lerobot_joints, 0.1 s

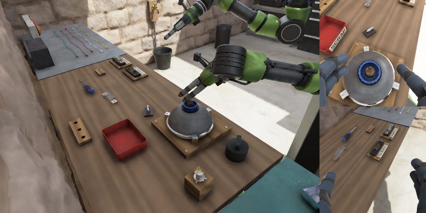R joints 32 -6 125 40 -73 78, 530 -431 284, 62 -44 -65, -57 -82 0, 126, tips 0 -75 146, 12 74 147, -12 74 147. L joints -16 12 91 55 -95 49, 561 -65 185, 42 -51 -75, -77 -64 0, 83, tips 0 51 145, 12 -50 147, -12 -50 147. Torso joints 749. Camera 782 540 589, -13 -79 -59, -98 21 -7
{"right_j1.pos": 32.2, "right_j2.pos": -5.8, "right_j3.pos": 125.1, "right_j4.pos": 39.9, "right_j5.pos": -72.8, "right_j6.pos": 78.2, "right_grip.pos": 100, "right_thumb_x.pos": 0.0, "right_thumb_y.pos": -74.8, "right_thumb_z.pos": 145.6, "right_index_x.pos": 11.5, "right_index_y.pos": 73.7, "right_index_z.pos": 146.7, "right_middle_x.pos": -11.5, "right_middle_y.pos": 73.6, "right_middle_z.pos": 146.7, "left_j1.pos": -16.0, "left_j2.pos": 12.1, "left_j3.pos": 91.0, "left_j4.pos": 55.0, "left_j5.pos": -94.6, "left_j6.pos": 49.1, "left_grip.pos": 66, "left_thumb_x.pos": 0.0, "left_thumb_y.pos": 50.8, "left_thumb_z.pos": 145.3, "left_index_x.pos": 11.5, "left_index_y.pos": -49.7, "left_index_z.pos": 146.7, "left_middle_x.pos": -11.5, "left_middle_y.pos": -49.9, "left_middle_z.pos": 146.7, "t1.pos": 749.2}

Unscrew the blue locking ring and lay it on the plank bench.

{"right_j1.pos": 32.2, "right_j2.pos": -5.8, "right_j3.pos": 125.0, "right_j4.pos": 39.9, "right_j5.pos": -72.8, "right_j6.pos": 78.2, "right_grip.pos": 100, "right_thumb_x.pos": 0.0, "right_thumb_y.pos": -74.8, "right_thumb_z.pos": 145.6, "right_index_x.pos": 11.5, "right_index_y.pos": 73.6, "right_index_z.pos": 146.8, "right_middle_x.pos": -11.5, "right_middle_y.pos": 73.6, "right_middle_z.pos": 146.8, "left_j1.pos": -17.8, "left_j2.pos": 16.4, "left_j3.pos": 87.4, "left_j4.pos": 50.6, "left_j5.pos": -99.3, "left_j6.pos": 56.3, "left_grip.pos": 58, "left_thumb_x.pos": 0.0, "left_thumb_y.pos": 40.8, "left_thumb_z.pos": 145.3, "left_index_x.pos": 11.5, "left_index_y.pos": -43.7, "left_index_z.pos": 146.7, "left_middle_x.pos": -11.5, "left_middle_y.pos": -42.9, "left_middle_z.pos": 146.7, "t1.pos": 749.2}
